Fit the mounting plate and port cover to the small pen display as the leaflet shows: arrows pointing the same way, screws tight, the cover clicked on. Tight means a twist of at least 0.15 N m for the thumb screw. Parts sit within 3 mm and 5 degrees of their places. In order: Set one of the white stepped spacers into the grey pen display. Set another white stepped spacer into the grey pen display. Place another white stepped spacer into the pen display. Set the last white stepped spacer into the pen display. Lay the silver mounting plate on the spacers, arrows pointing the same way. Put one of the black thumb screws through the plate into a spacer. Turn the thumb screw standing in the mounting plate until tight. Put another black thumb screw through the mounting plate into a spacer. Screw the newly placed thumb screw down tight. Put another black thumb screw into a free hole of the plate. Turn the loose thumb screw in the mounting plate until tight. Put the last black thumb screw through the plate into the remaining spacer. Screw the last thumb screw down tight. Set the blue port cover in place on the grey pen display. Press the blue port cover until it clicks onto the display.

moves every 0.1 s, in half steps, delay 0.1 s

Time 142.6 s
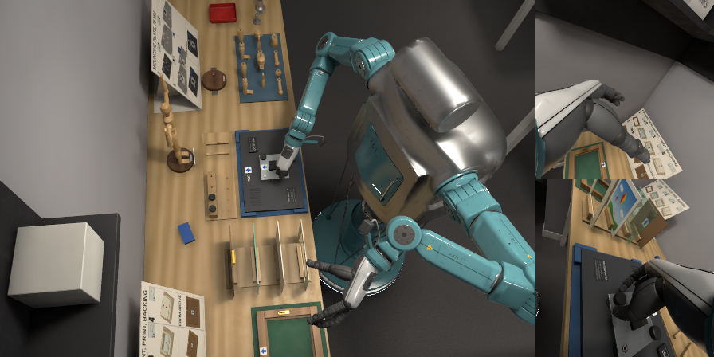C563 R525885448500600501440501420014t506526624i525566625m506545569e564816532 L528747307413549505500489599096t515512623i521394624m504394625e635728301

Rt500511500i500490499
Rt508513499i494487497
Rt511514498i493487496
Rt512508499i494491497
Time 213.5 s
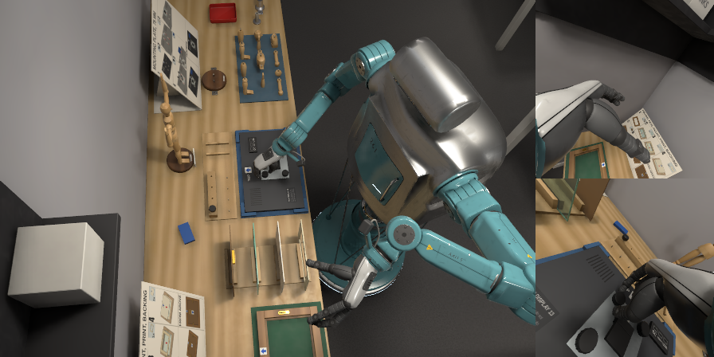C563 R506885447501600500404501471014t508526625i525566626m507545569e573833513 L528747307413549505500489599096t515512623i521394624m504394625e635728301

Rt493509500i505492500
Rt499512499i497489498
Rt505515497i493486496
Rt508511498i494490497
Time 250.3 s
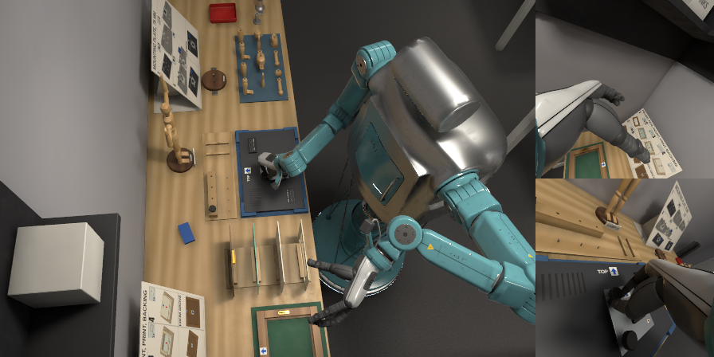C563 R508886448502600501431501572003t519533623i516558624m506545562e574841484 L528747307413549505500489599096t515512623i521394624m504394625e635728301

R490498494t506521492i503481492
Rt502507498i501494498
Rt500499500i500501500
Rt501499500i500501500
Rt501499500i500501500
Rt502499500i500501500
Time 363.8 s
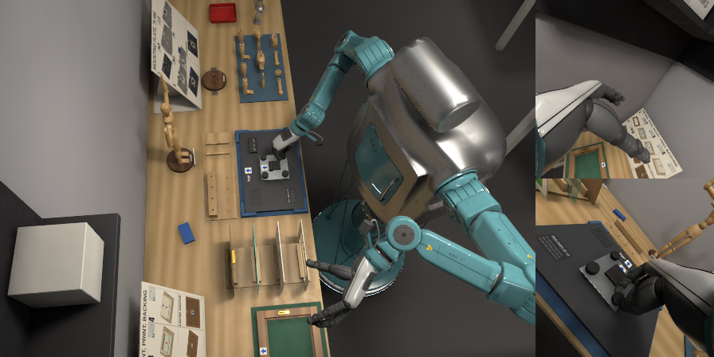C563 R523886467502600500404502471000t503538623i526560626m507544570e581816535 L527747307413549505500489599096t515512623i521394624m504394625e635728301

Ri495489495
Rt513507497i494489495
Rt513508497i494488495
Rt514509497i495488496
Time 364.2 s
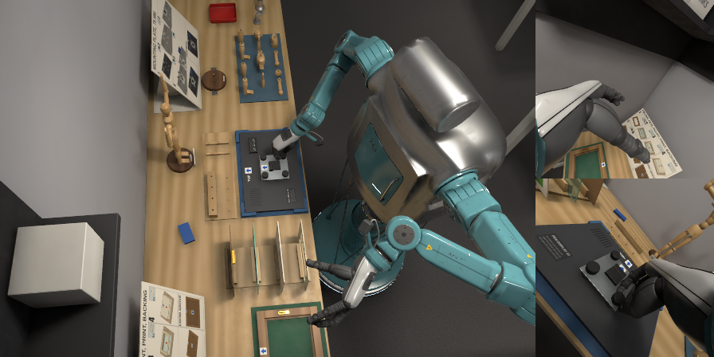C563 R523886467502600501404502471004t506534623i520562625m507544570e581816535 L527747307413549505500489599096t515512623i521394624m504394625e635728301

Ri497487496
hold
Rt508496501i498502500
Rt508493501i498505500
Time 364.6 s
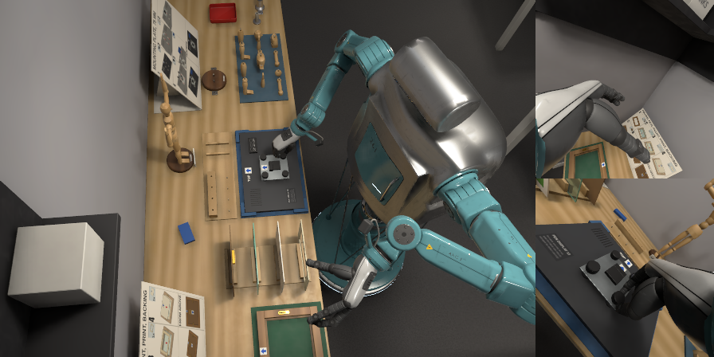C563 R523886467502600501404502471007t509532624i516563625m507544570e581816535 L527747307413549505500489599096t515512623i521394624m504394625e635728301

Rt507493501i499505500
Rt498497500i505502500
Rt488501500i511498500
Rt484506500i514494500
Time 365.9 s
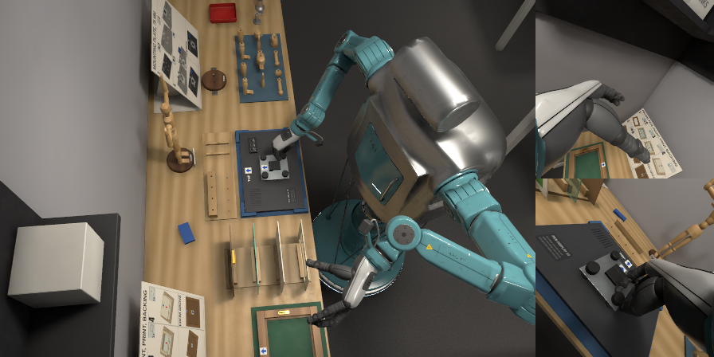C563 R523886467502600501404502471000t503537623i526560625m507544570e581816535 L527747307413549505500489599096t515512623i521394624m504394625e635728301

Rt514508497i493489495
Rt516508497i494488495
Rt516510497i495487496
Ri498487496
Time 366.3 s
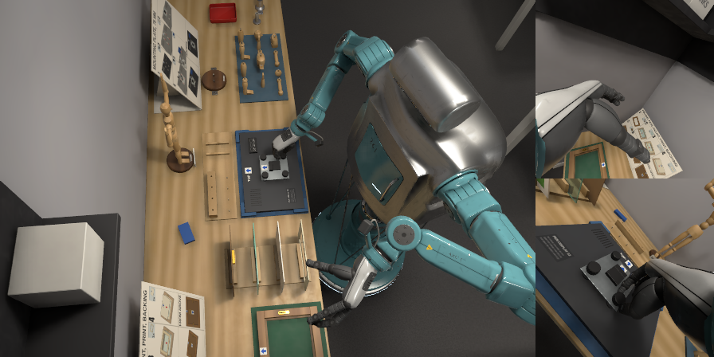C563 R523886467502600500404502471005t505533623i519562625m507544570e581816535 L527747307413549505500489599096t515512623i521394624m504394625e635728301

Rt511510497i499488496
Rt510503499i500495498
Rt510494501i499504500
Rt510492501i499506500
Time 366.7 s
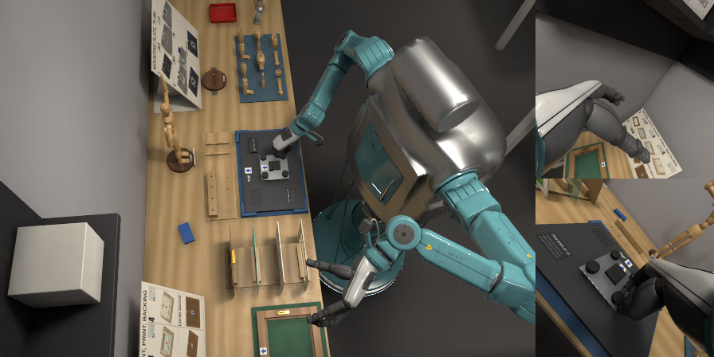C563 R523886467502600501404502471007t508532623i515563625m507544570e581816535 L527747307413549505500489599096t515512623i521394624m504394625e635728301

hold
Rt501497500
Ri500501500
Ri501500500
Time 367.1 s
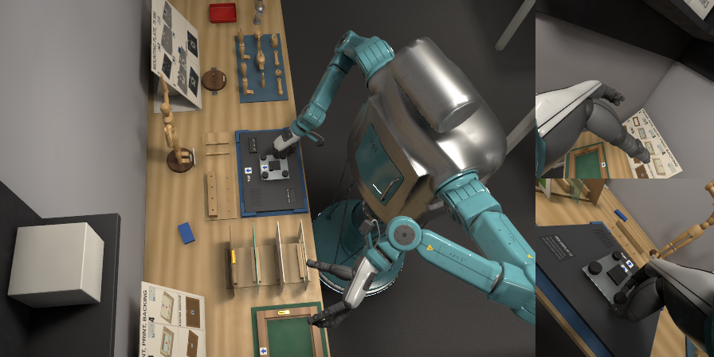C563 R524886466503600500404503471016t516525624i515568625m507544570e581817535 L528747307413549505500489599096t515512623i521394624m504394625e635728301

Ri500499500m500500501
Ri500500501m500500502
Rt499500500i500501500m499500502
Rt499501501i500498500m499500504
Rt499503501i500494500
Rt500504500i500495500m500500502
Rt500505500i500494500
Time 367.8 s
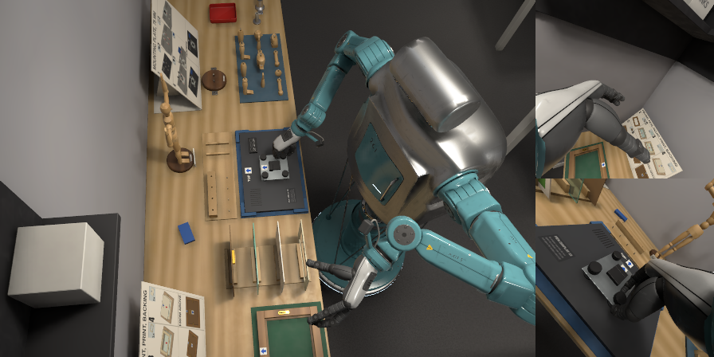C563 R524886466503600500404503471014t515526625i515566626m506544574e581817535 L528747307413549505500489599096t515512623i521394624m504394625e635728301

Rt500505500i500500499
Rt499500500i500497499
Rt501510497i502486496m500500499
Rt502522492i504475491m500500497
R500500500500504500500t503531487i506467485
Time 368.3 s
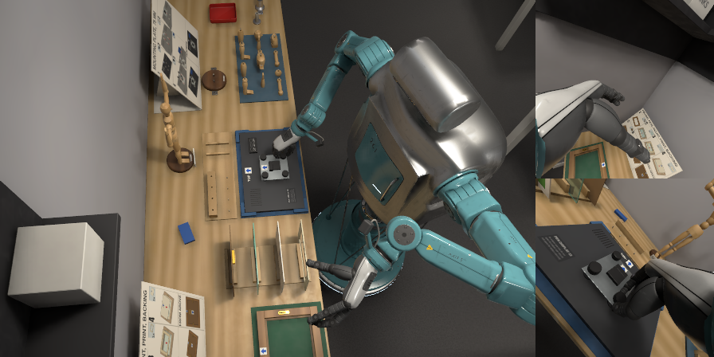C563 R523886466503600500404503471009t516530624i515564625m506544573e581817535 L527747307413549505500489599096t515512623i521394624m504394625e635728301

R502500501500530500500i506468486m500500497
R502500501500560500500m500500497e549554444
R502500501500576500500m500500497
R500500503501578498500t506529488m500500497
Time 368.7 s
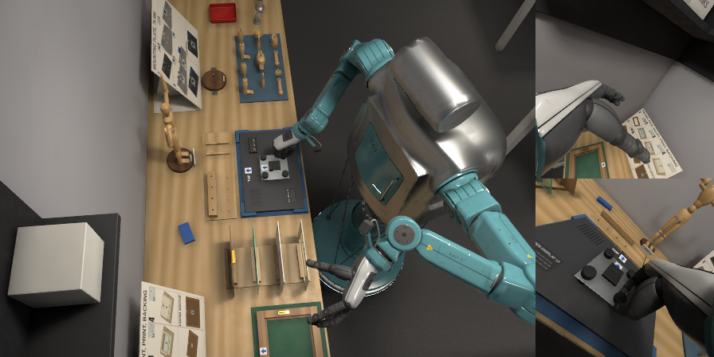C563 R523886466502600499400503505007t511531624i516563625m506544569e589826525 L528747307413549505500489599096t515512623i521394624m504394625e635728301

R502500504503574500500
R502500504503568500500t511530488m500500497e526544416
R503500505503560500500
R505500504501550498500t513530487m500500497
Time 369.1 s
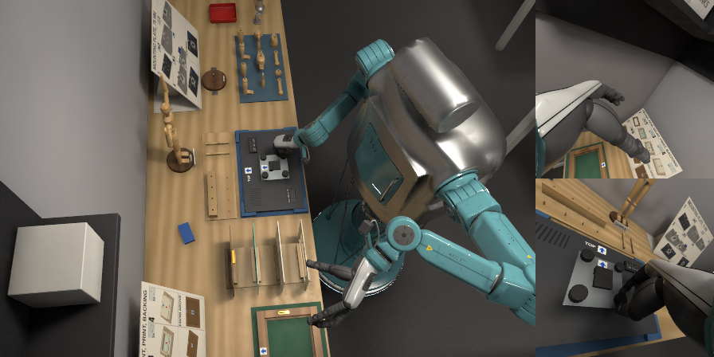C563 R523886466502600498414502550007t508531624i517562625m506544566e595835508 L527747307413549505500489599096t515512623i521394624m504394625e635728301

R505500504501540498500
R505500504501530498500t515530487m500501498
R505500504501518498500
hold
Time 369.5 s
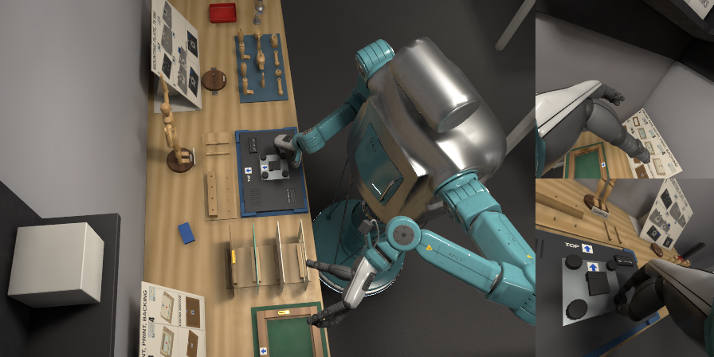C563 R523886466501600498426503567008t509531623i517562625m506545564e596838500 L527747307413549505500489599096t515512623i521394624m504394625e635728301

hold
R505500504501514498500t516531487i504471486m500500499e496504489
R505500504501526498500e488506484
R505500504501530498500e482506487
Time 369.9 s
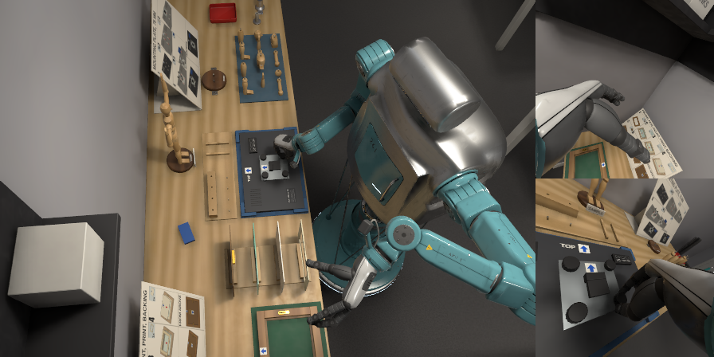C563 R523886466501600498432502573008t510530624i516562625m506545563e595838498 L527747307413549505500489599096t515512623i521394624m504394625e635728301

R506500502501526498500t516531486i505471487
R503500500500522500500
R500500497500518500500
hold
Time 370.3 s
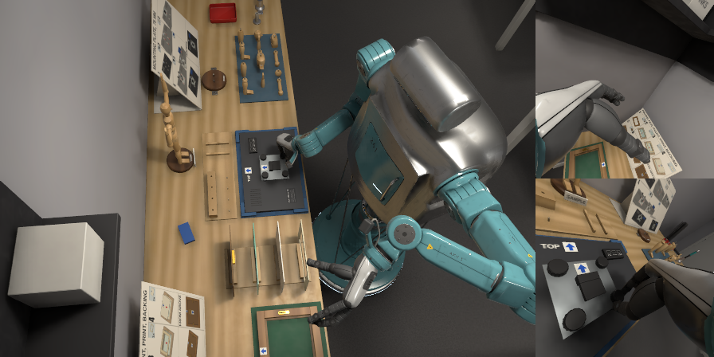C563 R525886467502600498444502583006t516532623i515562625m506545562e594839495 L528747307413549505500489599096t515512623i521394624m504394625e635728301

R493498496
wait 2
R498500499500500500500
hold
Rt509529488
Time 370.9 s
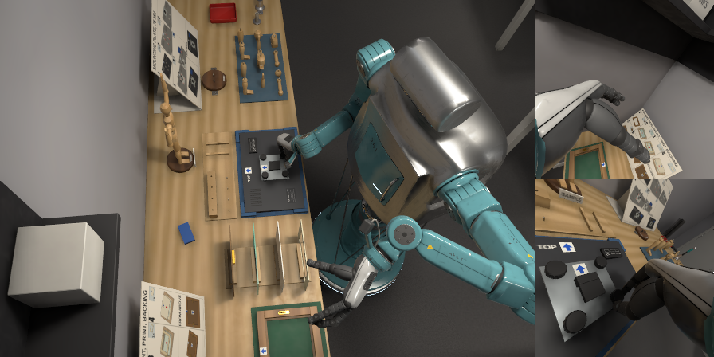C563 R526886468502600499445502584005t518533623i515561625m506545562e594839495 L528747307413549505500489599096t515512623i521394624m504394625e635728301

hold
Rt504526489i505474488
Rt503517493i503482493
Rt501504499i501496499
Rt500499500i500501500
Rt501499500i500501500
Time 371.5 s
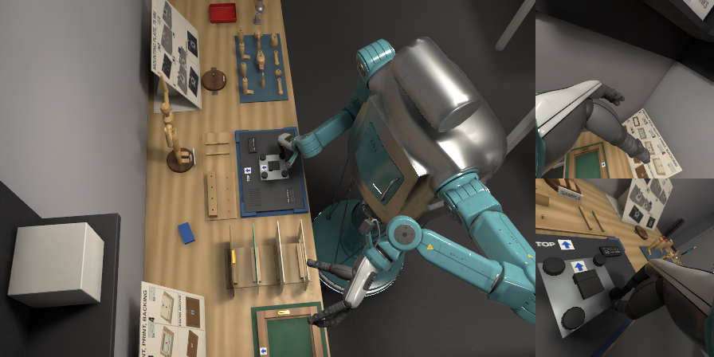C563 R525886468502600499446502584006t519532623i515562625m506545562e594839494 L528747307413549505500489599096t515512623i521394624m504394625e635728301

Rt501499500i500501500
Rt501498500i500501500
Rt500495500i500505500m500500502
Rt498494501i500506500m500499507
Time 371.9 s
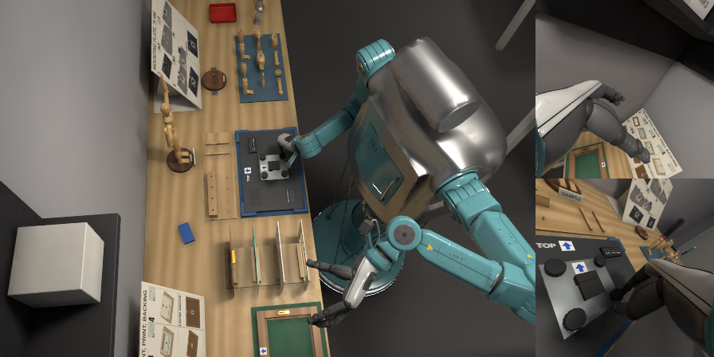C563 R525886467502600498446502584011t519529624i515565625m506545563e594840494 L528747307413549505500489599096t515512623i521394624m504394625e635728301

Rt497494501i500506500m500499505
Rt497497501i500502500m500499507
R500500500500498500500m500500505
R496500499500494500500m500500505
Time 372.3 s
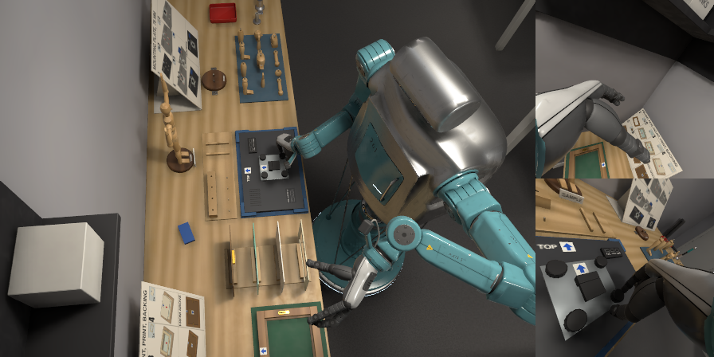C563 R525886467502600498445502584018t516524625i515570625m506543571e594840494 L528747307413549505500489599096t515512623i521394624m504394625e635728301

R494498498499488502500m500500502
R494498498499478502500m500500502
R498500499500470500500
R500500500500466500500
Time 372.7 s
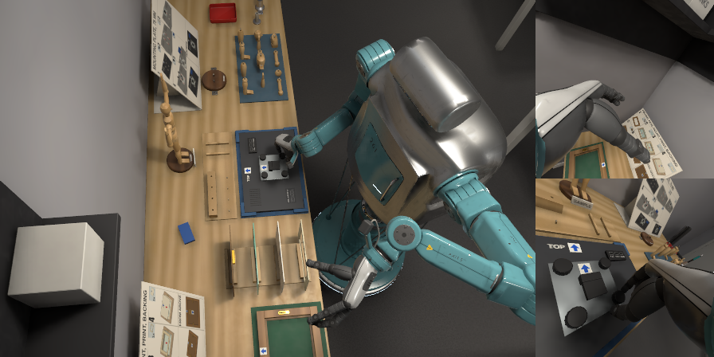C563 R524886467501600498434502575018t516524625i515570625m507543574e594838499 L528747307413549505500489599096t515512623i521394624m504394625e635728301

R500500500498464499500
R500500500498464499500
R498500499500464500500
R498500499500464500500e489480549
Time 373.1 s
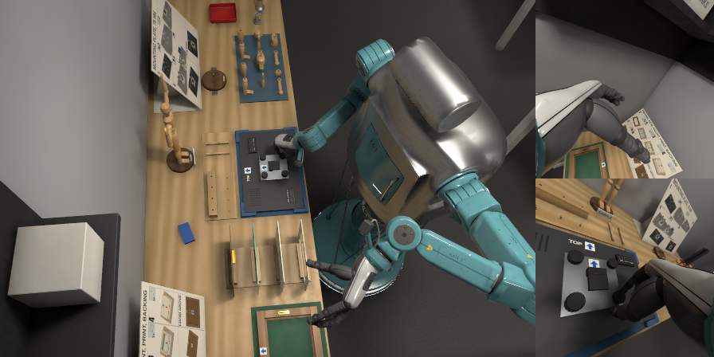C563 R524886467502600499417503555018t516524625i515570625m507543574e593835508 L528747307413549505500489599096t515512623i521394624m504394625e635728301

R500500500500464500500
R500500500500466500500
R500500500497466500500
R498500499497466500500
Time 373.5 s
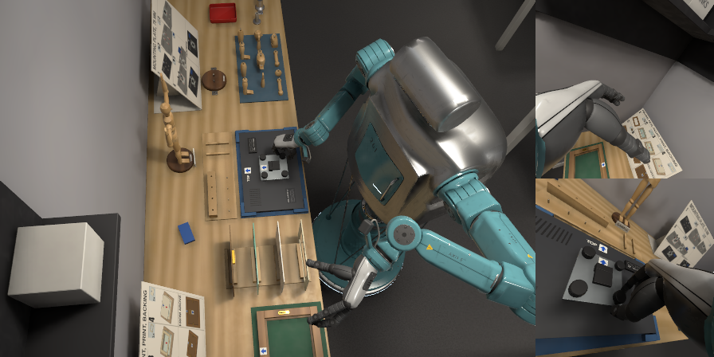C563 R524886467502600499405503533018t516524625i515570625m507543574e591831517 L528747307413549505500489599096t515512623i521394624m504394625e635728301

R500500500500468500500
R500500500500476500500
R500500500500486500500
R500500500500494500500
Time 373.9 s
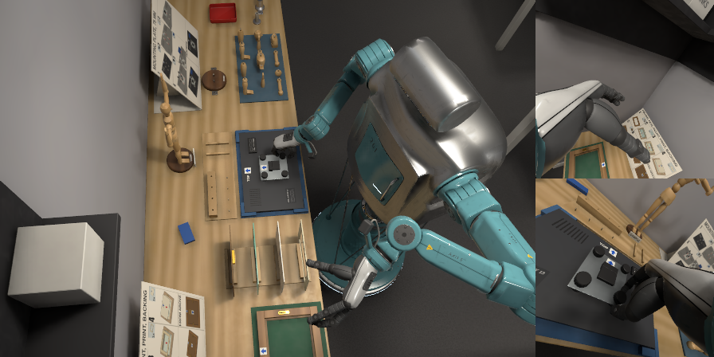C563 R524886467503600500401503515018t516524625i515570625m507543574e589827523 L528747307413549505500489599096t515512623i521394624m504394625e635728301

hold
R500500500
hold
Rt499502500i500499500
R498500499t499506500i500495500
R496500499
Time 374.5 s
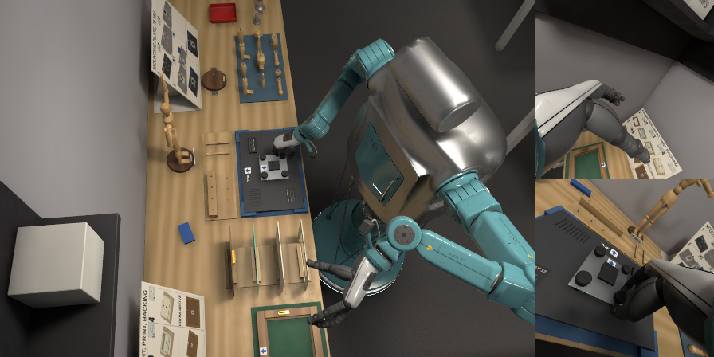C563 R523886466503600500401503515015t515526625i515569625m507543574e589827523 L528747307413549505500489599096t515512623i521394624m504394625e635728301

R497500500500502500500t500506500i500495500
R500500500500506500500t500505500i500501500
R500500500500522500500t501508498i501492498e507516477
R500500500500542500500t502519493i503480493m500500497
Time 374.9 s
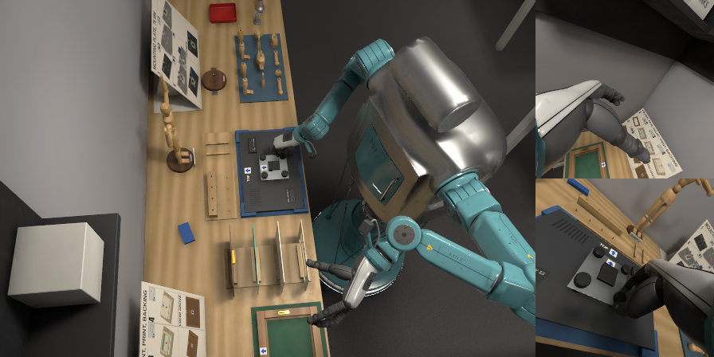C563 R523886466503600499402503521009t515530625i515566625m507543574e589828521 L528747307413549505500489599096t515512623i521394624m504394625e635728301

R498500499500554500500t504529487i505469487
R500500500500556500500t505531487i505470487m500500497
R500498500500548500500t507531487i505470487m500500497
R501498498500540500500m500500497e503520452
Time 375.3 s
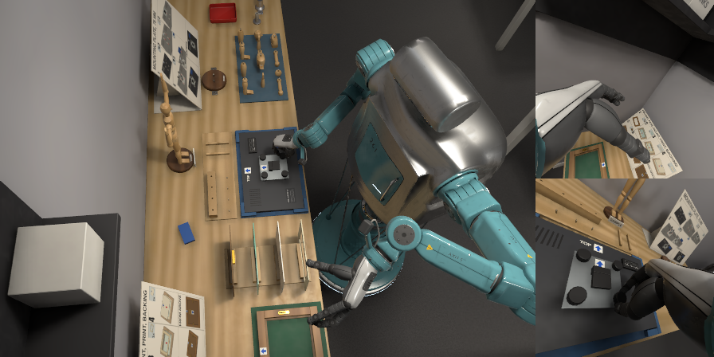C563 R523886466502600498417503555007t509532624i516564625m507543570e593835508 L528747307413549505500489599096t515512623i521394624m504394625e635728301

R502498501502532501500t511531487m500500497
R503498500503524500500m500500497
R503498500501516498500t515531487m500500497
hold
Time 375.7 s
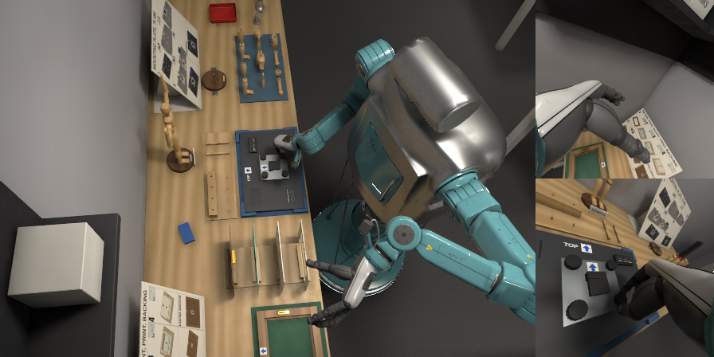C563 R523886466502600498428502569006t506532623i516563625m507544566e593838501 L527747307413549505500489599096t515512623i521394624m504394625e635728301

Rt517531487i505472488m500500497
hold
hold
R502498501500514500500t517532486m500501499
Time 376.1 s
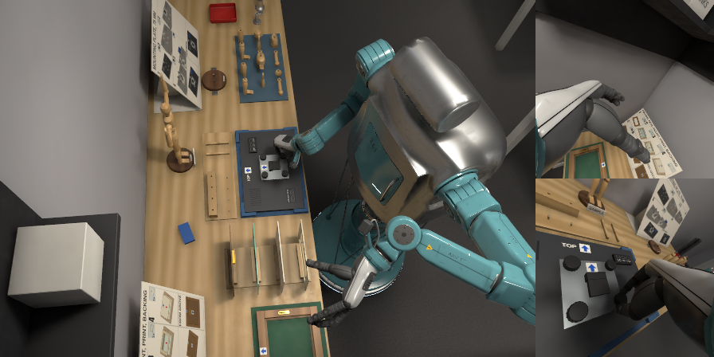C563 R523886466502600498428503569007t507531624i515563625m507544564e593838501 L527747307413549505500489599096t515512623i521394624m504394625e635728301

R502498501500528500500
R503498500500532500500t518532486i505473488m500501499
R500498497500526500500
R497498497500522500500
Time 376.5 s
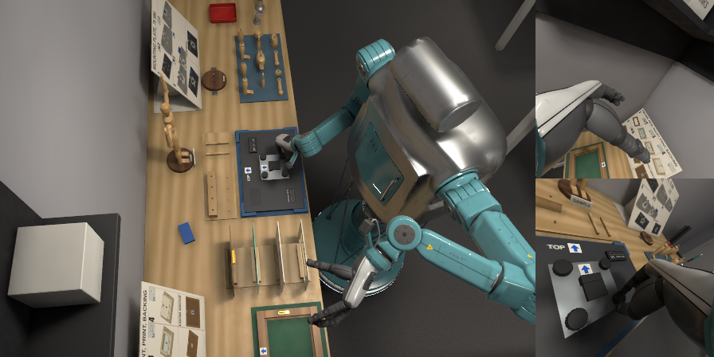C563 R524886467501600498442502582006t509532623i517563625m507545563e594840495 L528747307413549505500489599096t515512623i521394624m504394625e635728301

R495498496500516500500
R495498496499510502500t517531486i503472488
hold
hold
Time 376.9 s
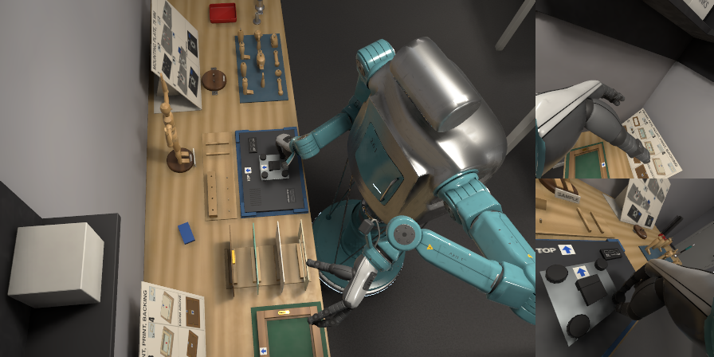C563 R524886467501600498449502586006t509533623i518563625m507545563e594840492 L528747307413549505500489599096t515512623i521394624m504394625e635728301

Rt519531486
hold
R500500500500500500500
Rt519531485i502472487
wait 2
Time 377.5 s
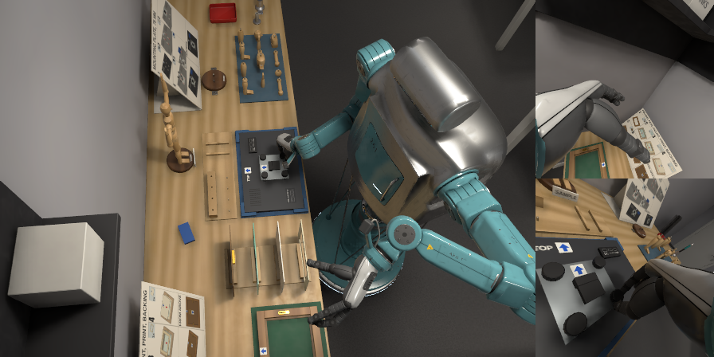C563 R525886468502600499449502586003t516534623i516560624m507545562e594840492 L528747307413549505500489599096t515512623i521394624m504394625e635728301

Rt513529487i504477490
hold
Rt509523491i503482493
Rt504509497i501493498
Rt500499500i499500500
Rt501499500i500501500
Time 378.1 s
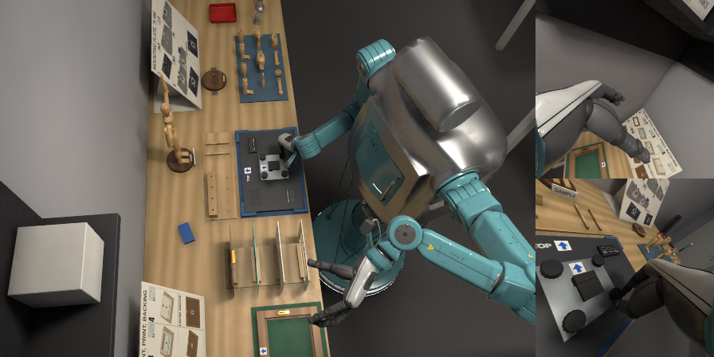C563 R525886468502600499449502586004t516534623i516561624m507545562e594840492 L528747307413549505500489599096t515512623i521394624m504394625e635728301

Rt502499500i500501500
Rt502499499i500501499
Rt503499499i501501499
Ri501501499
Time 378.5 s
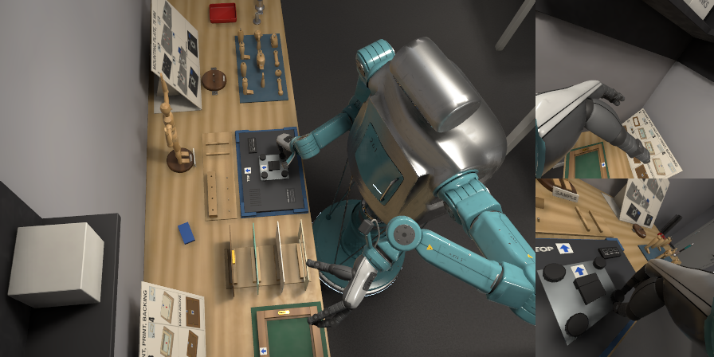C563 R524886467501600498449502586010t515529624i515565625m507545562e594840492 L528747307413549505500489599096t515512623i521394624m504394625e635728301

Rt503500499
R497500497500494500500
R495498496500488500500t499500501i500502501m499499512
R495498496498478499500t498505500i500497500m499499510
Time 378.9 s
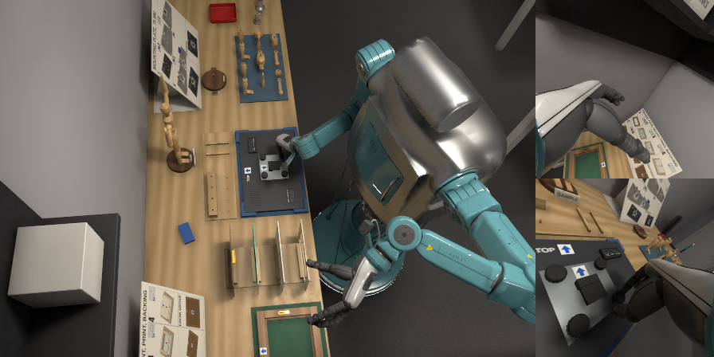C563 R524886467501600498447502585012t518528623i516566624m507545563e593840493 L528747307413549505500489599096t515512623i521394624m504394625e635728301

R498500499498470499500t499510498i501492498m500500504
R500500500500464500500t500509498m500500497
R500500500500462500500t500506499i501494499
R500500500500462500500t498504500i500496500m500500497
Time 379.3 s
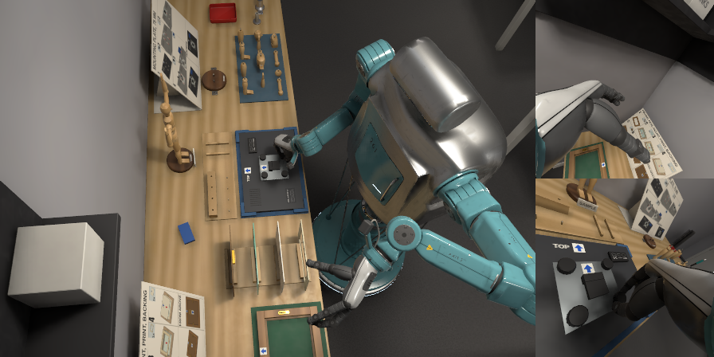C563 R523886466502600498430503571009t517530623i516566624m506543569e594838501 L528747307413549505500489599096t515512623i521394624m504394625e635728301

R500500500499464502500t497503500i500497500m500500497e495482551
R502502501500464500500t497502499m500500497
R502502501500464500500t497501499i500498499m500501498
R500500500498462499500t498501500i500499500m500501500
